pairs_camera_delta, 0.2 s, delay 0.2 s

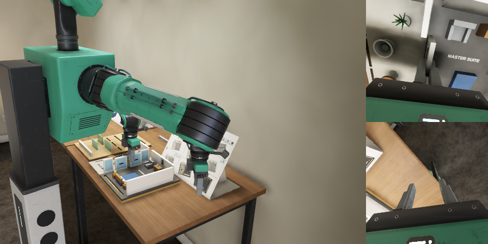R 56 243 1132, -3 94 33, 10 34 -94, 52. L -259 185 1532, -3 94 34, 58 29 -76, 7. Base. Camera 757, 3 -94 -33

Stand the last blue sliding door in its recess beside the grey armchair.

R: position x=+0 y=+0 z=+0 | L: position x=+0 y=+2 z=+1 rotation rx=-0.6 ry=-0.1 rz=+0.1 grip=+13 | base forward=+0 left=+0 turn_left=+0.0
